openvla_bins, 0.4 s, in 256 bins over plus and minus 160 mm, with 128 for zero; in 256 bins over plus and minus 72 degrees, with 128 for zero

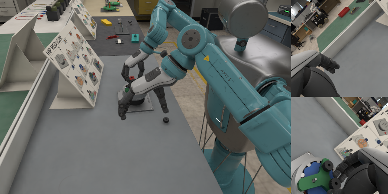R -52 -78 891, -3 81 59, -96 15 -25, 25, tips 15 27 125, 23 67 125, 6 67 125. L -2 39 542, -4 81 59, 98 -7 16, 96, tips 15 12 123, 21 -106 124, 4 -106 125. Base. Camera 1409, 3 -81 -58

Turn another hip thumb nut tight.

127 128 128 130 70 86 67 128 128 128 128 128 128 128 128 128 128 128 128 128 128 128 255 128 128 128 128 128 128 128 128 128 128 128 128
